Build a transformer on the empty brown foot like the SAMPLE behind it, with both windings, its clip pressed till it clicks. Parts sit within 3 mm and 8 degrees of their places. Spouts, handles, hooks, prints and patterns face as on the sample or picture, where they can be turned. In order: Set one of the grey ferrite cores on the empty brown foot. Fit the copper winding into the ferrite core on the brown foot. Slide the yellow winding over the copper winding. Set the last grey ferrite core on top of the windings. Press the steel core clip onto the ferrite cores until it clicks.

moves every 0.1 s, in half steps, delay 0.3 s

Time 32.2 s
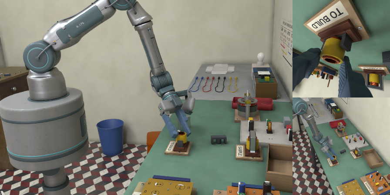C516 R530620522532567433590500543040e475488565

hold
R497498501500500500511
hold
hold
hold
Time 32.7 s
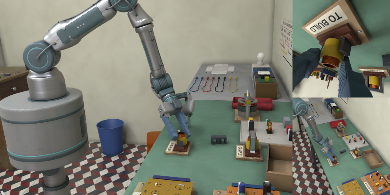C516 R530621522532567433590500543040e475489565

R499496502
R501496503
R503496504
hold
hold
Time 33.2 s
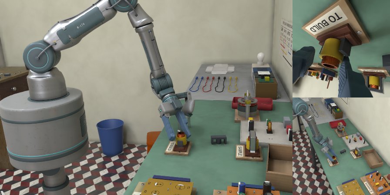C516 R530621522532567433590500543052e475489566

hold
R498486499
R500472500
R510456503500504500500
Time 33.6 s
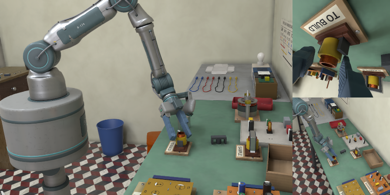C516 R531620523532567433590500543052e475489566

R525450503500510500526
R557460507498522499500
R583478510498532499500
R595496515500538500500
